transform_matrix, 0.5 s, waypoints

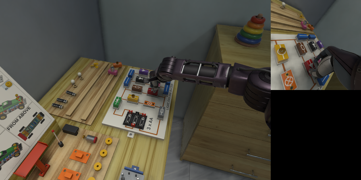R 586 -478 60, -1 -1 -100, 76 -65 0, 13, tips 13 21 105, 13 58 106, 6 37 62, -9 34 55, -18 33 50. Base. Camera 332 3 568, 42 -58 -70, -80 -60 2
matrix: 0.649 0.761 -0.005 0.586 0.761 -0.649 -0.011 -0.478 -0.011 0.003 -1.000 0.060; gripper: 0.013; thumb: 0.013 0.021 0.105; index: 0.013 0.058 0.106; middle: 0.006 0.037 0.062; ring: -0.009 0.034 0.055; little: -0.018 0.033 0.050
base: 0.000 0.000 0.000

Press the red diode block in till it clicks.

matrix: 0.129 0.992 -0.001 0.585 0.992 -0.129 -0.005 -0.479 -0.005 0.000 -1.000 0.059; index: 0.013 0.057 0.106; middle: 0.006 0.036 0.061
